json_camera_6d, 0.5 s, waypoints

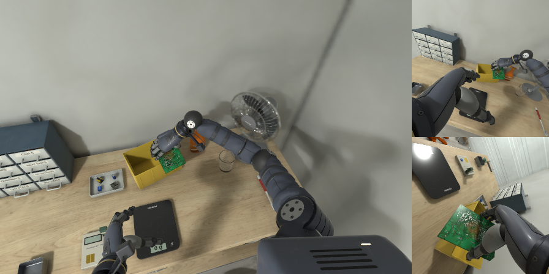R -166 64 1011, -20 38 91, -85 40 -35, 96, tips 15 -10 123, 21 101 126, 4 102 126, -13 102 121, -28 98 106. L -162 234 613, 49 5 87, 73 53 -43, 96, tips 15 12 123, 21 -106 124, 3 -106 126, -12 -107 121, -28 -103 103. Camera 1006, 4 -66 -75
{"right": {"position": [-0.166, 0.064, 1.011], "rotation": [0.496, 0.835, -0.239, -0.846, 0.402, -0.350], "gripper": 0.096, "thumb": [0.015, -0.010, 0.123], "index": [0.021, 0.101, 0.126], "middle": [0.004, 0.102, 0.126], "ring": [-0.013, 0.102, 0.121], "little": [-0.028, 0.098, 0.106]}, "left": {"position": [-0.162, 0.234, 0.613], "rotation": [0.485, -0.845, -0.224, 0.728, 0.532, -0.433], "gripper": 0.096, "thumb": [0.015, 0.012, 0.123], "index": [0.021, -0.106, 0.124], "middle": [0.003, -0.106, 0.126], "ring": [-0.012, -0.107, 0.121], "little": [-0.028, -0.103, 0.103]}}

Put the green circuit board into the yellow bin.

{"right": {"position": [-0.244, 0.023, 1.033], "rotation": [0.464, 0.881, -0.093, -0.833, 0.398, -0.385], "gripper": 0.083, "thumb": [0.016, -0.004, 0.125], "index": [0.021, 0.101, 0.126], "middle": [0.004, 0.101, 0.126], "ring": [-0.013, 0.100, 0.121], "little": [-0.028, 0.099, 0.105]}, "left": {"position": [-0.162, 0.234, 0.614], "rotation": [0.485, -0.845, -0.225, 0.727, 0.532, -0.434], "gripper": 0.096, "thumb": [0.015, 0.011, 0.124], "index": [0.021, -0.105, 0.124], "middle": [0.004, -0.107, 0.126], "ring": [-0.012, -0.107, 0.121], "little": [-0.028, -0.104, 0.102]}}
